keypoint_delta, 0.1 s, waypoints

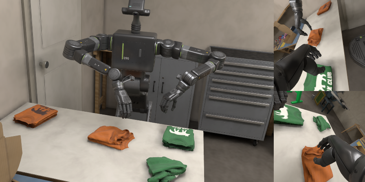R -18 687 1369, 0 100 1, 53 1 -85, 40, tips 15 19 125, 21 75 125, 4 74 125, -13 74 122, -27 77 109. L 231 687 1462, 1 100 0, 96 0 29, 40, tips 15 -19 125, 21 -74 126, 4 -75 125, -13 -75 122, -28 -76 110. Base. Camera 1590, 3 37 93, 100 -7 0

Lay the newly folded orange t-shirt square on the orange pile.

R489499497505500509493502493t500499500i500501500m500500500r500500500l500500500 L500500500496500497504500501t500500500i500499500m500500500r501500500l500500500 B501500500
